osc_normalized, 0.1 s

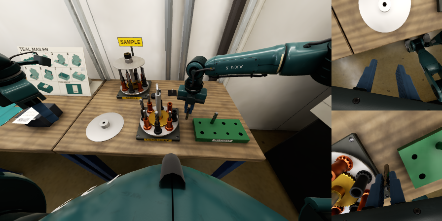R 477 -89 107, 0 0 -100, -23 -97 0, 11. L 319 371 230, 0 0 -100, -50 -87 0, 36. Base. Camera 110 3 485, 69 3 -72, 4 -100 0

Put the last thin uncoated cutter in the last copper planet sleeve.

[0.036, 0.064, 0.099, 0.000, 0.000, -0.089, 1.00, 0.000, 0.000, 0.000, 0.000, 0.000, 0.000, 0.35, 0.000, 0.000, 0.000]
